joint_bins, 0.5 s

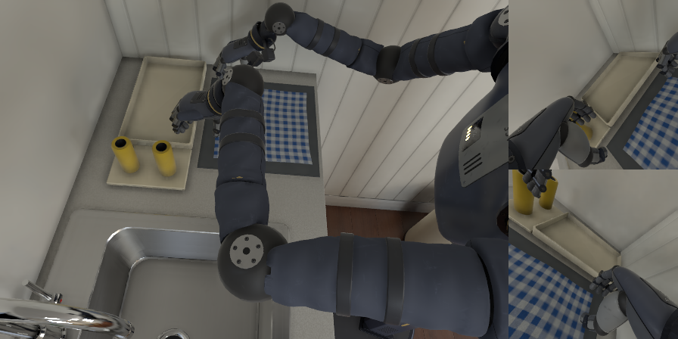R joints 30 27 -17 87 34 -72 -1, 621 -267 61, -1 0 -100, 97 26 -1, 45, tips 15 17 124, 21 77 125, 4 78 125, -12 78 122, -27 80 109. L joints 72 13 -84 84 38 -75 72, 610 -32 127, 1 -3 -100, -100 6 -1, 56, tips 15 -11 124, 21 -82 126, 4 -82 126, -13 -82 122, -28 -85 109. Torso joints 831. Base. Camera 368 405 742, 12 -52 -85, -94 -34 7

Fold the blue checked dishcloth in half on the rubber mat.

134 122 124 109 127 139 120 121 128 128 128 128 128 128 128 128 128 128 128 128 128 128 128 105 107 109 110 103 141 145 150 128 128 128 128 128 128 128 128 128 128 128 128 128 128 128 127 128 128 128
